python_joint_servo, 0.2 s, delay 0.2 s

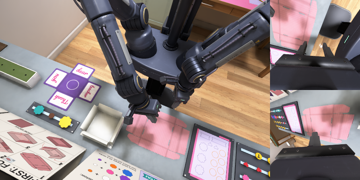R joints -5 45 19 105 -3 27 21, 435 47 132, 0 54 -84, -1 -84 -54, 0. L joints -20 25 4 132 -33 38 -24, 301 107 126, -2 0 -100, -97 -23 2, 56. Torso joints 543. Base. Camera 694 9 745, -50 -12 -86, -36 93 9
right.servo_j([-0.079, 0.782, 0.336, 1.838, -0.052, 0.479, 0.364])
right.gripper.move(0.000)
left.servo_j([-0.353, 0.436, 0.072, 2.300, -0.580, 0.655, -0.411])
left.gripper.move(0.056)
torso.move(0.543)
base.move(0.000, 0.000, 0.000)

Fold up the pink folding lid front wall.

right.servo_j([-0.019, 1.052, 0.400, 1.760, -0.041, 0.285, 0.261])
left.servo_j([-0.458, 0.675, -0.068, 2.379, -0.868, 0.364, -0.317])
base.move(0.000, 0.000, 0.001)
